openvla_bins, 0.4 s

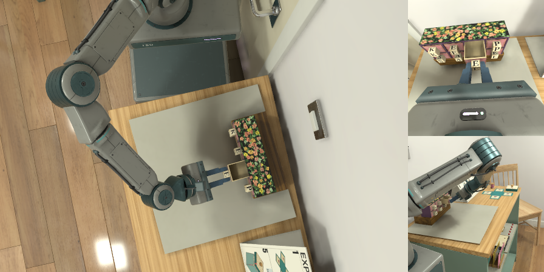R 56 112 1301, 79 -18 59, 27 96 -7, 20. Camera 2214, -1 -7 -100

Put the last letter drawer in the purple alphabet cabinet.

131 127 128 128 128 128 43
